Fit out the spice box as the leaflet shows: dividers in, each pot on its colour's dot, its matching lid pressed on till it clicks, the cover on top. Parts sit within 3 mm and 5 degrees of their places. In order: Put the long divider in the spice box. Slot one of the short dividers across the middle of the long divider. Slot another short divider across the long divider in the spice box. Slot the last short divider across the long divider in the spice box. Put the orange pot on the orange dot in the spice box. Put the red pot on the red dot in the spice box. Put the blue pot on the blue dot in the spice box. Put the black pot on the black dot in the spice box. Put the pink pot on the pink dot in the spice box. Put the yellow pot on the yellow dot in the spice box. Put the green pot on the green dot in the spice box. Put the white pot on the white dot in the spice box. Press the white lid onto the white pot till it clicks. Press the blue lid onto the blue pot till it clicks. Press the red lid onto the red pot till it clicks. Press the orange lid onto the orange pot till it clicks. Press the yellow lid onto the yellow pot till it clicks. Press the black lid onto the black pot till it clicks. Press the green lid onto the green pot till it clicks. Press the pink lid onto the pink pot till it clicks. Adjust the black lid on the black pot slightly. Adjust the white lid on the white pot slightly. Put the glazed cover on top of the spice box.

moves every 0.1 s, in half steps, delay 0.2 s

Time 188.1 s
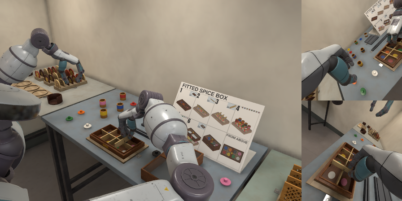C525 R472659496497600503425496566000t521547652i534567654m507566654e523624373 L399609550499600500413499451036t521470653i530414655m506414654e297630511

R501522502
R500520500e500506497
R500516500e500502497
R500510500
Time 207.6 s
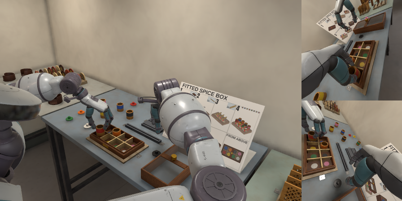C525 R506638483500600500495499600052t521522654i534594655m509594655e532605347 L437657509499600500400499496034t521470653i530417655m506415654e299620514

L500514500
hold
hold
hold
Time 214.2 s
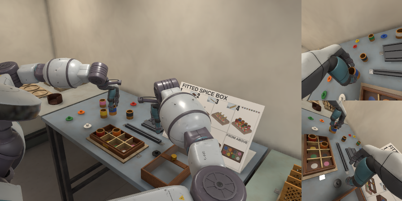C525 R506638483500600500495500600052t521522654i534594655m509594655e532605347 L450644538500600501489501401033t521472653i530420655m506417655e333593528

L494512435
L495514456498494501500
L497510480
L500504493
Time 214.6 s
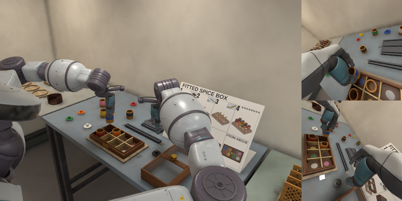C525 R506638483500600500495500600052t521522654i534594655m509594655e532605347 L448646522499600501502501400033t521472653i530420655m506417655e340589529

hold
L500500500498500501500
L500502500
L500514500
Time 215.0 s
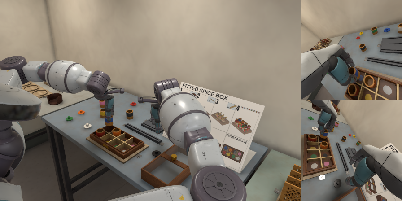C525 R506638483500600500495500600052t521522654i534594655m509594655e532605347 L448647521499600501503501400033t521472653i530420655m506417655e340589529

L500530500
L500548500501500502500
L500556500502500503500
L502548499
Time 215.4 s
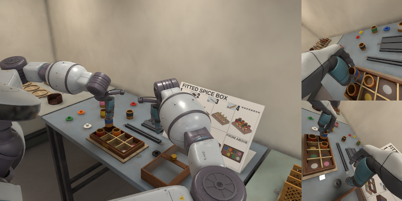C525 R506638483500600501495499600052t521522654i534594655m509594655e532605347 L448651521498600500503500400033t521472653i530420655m506417655e341590530

L502534499
L499522498e501510502
L497514500e503510500
L500506500e503506500
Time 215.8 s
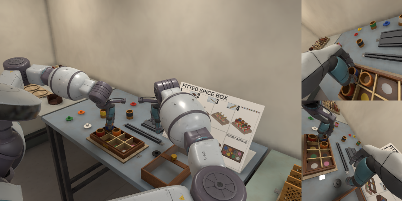C525 R506638483500600500495500600052t521522654i534594655m509594655e532605347 L448660521497600501503501400033t521472653i530420655m506417655e343591530

hold
hold
Lt502489498i499509497m500502499
Lt502492499i499507498
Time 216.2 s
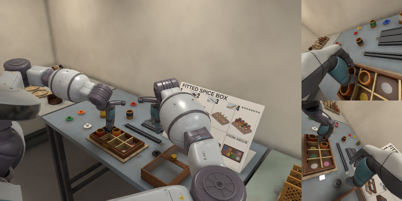C525 R506638483500600500495500600052t521522654i534594655m509594655e532605347 L448661520497600501503501400033t521472653i530420655m506417655e343592530

L498500501500498500500t501497500i500502500m500501500
Lt499500500i501500500m500499500
L500500500500498500500t499500500i500499500
Lt500501500i500499500m500499500
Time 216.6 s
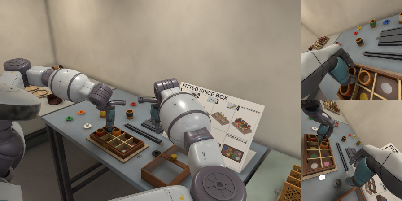C525 R506638483500600500495499600052t521522654i534594655m509594655e532605347 L448661521497600501504501400034t522473654i530419655m506417655e343592530

Li500499500m500498500
Lt500503500i500497500m500496500
Lt500506499i500492499m500493500
Lt500508500i500488500m500492500
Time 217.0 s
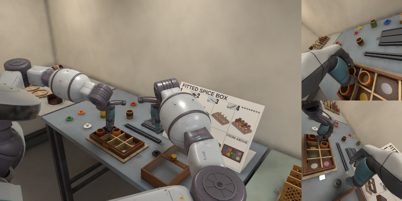C525 R506638483500600500495499600052t521522654i534594655m509594655e532604347 L448661521497600501505502400037t521474654i531417655m505415655e343592530

L500488500t500505500i500491500
L501470502500502500500t500501500i499495500
L510456517500508500500t500498500
L522454539500516500500
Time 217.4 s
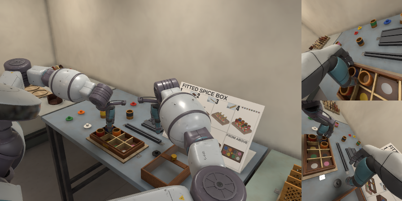C525 R506639483500600500495500600052t521522654i534594655m509594655e532605347 L448659521497600501505502400054t521481653i531406655m505406655e343591530

L530466557500526500500
L535480566500534500500
L537492570499540498500
L537496570499540498500
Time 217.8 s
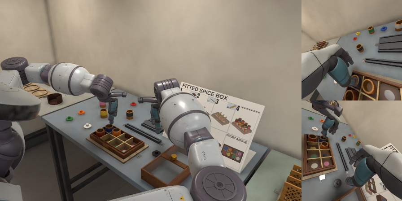C525 R506638483500600501495499600052t521522654i534594655m509594655e532605347 L453651529497600502491501400053t521479653i530405655m505406655e339590529

L536500568499540498500
L537500570500542497500e482518499
L537504570499542496500e487520500
L536506571498542497500e493514500
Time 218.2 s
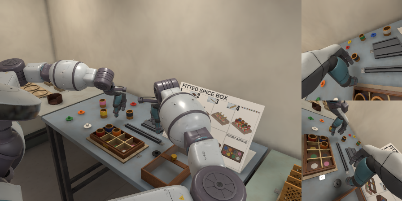C525 R506638483500600501495499600052t521522654i534594655m509594655e532604347 L461651543497600501464500407053t521479653i530405655m505406655e336592529

L537510570498540497500e501508502
L539514568499536496500
L531524554500526497500
L518530534500514497500
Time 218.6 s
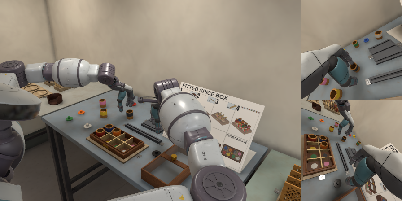C525 R506638483500600501495499600052t521522654i534594655m509594655e532605347 L468652556498600499439498421053t521479653i530405655m505406655e337594529

L506526515
hold
L500504500
hold
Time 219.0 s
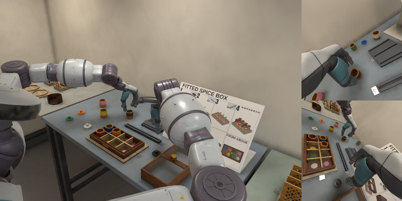C525 R506639483500600500495500600052t521522654i534594655m509594655e532604347 L472657563499600500432499427053t521479653i530405655m505406655e339594530

hold
hold
L500514500500502500500t500497500i500504500m500503500
L502526499t500494500i500506500m500506500
